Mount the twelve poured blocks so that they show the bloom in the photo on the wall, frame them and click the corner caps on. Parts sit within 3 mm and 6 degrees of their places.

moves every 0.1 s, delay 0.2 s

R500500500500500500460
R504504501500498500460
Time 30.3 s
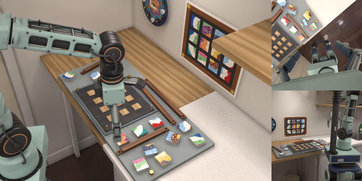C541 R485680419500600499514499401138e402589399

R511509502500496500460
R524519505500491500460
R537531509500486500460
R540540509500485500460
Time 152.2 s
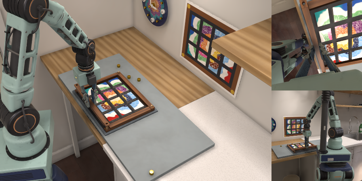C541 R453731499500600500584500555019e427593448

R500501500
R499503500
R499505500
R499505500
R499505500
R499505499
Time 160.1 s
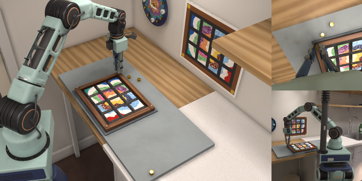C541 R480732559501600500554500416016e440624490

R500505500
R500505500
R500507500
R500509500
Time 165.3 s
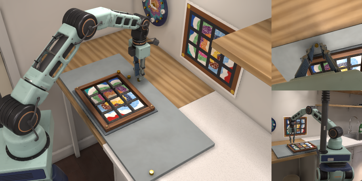C541 R506736551500600500554500416028e454632488

R500506500
R500503500500500500472
R500501500
hold
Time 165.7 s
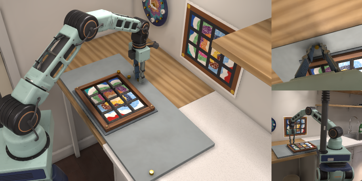C541 R506740551500600500554500416028e454634489

hold
hold
hold
R500499500
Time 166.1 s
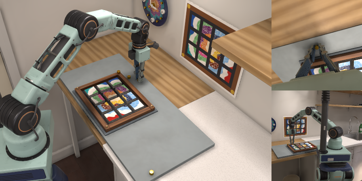C541 R506740551500600500554500416015e455634489

R500494500
R500486499
R501475496
R503469490
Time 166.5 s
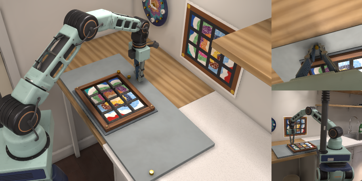C541 R506738551500600500554500416015e454633489

R506473478
R510482464
R514491452
R515497444
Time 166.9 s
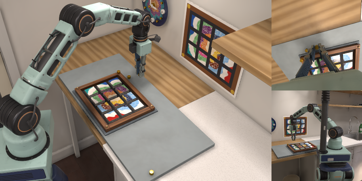C541 R507727544500600500554500416015e453626484

R516500440
R516500441
R515500443
R513500449
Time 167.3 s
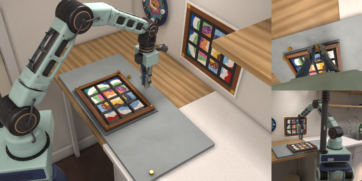C541 R514725520500600501554500416015e454615471

R510503462
R507506476
R503510489
R501512496
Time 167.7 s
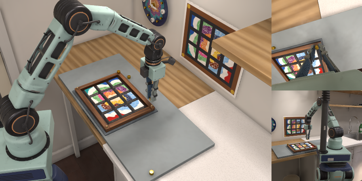C541 R519726500500600501554501416015e455610461

R500509500
R500504501
R500501500
hold
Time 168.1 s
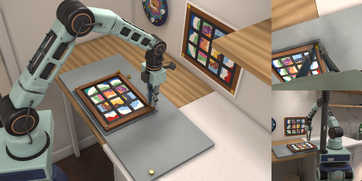C541 R519730499500600500554500416015e456611461

hold
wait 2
R500502500
R500504500500500499500
R500505500
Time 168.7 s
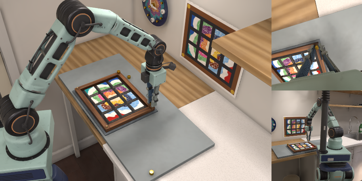C541 R519730498500600500554500416015e456611461

R500505500
R500505500
R500507500
R500506500
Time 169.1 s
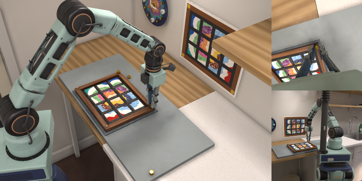C541 R519732499501600500554500416015e457612461

R500506500
R500508500
R500510500
R500513500
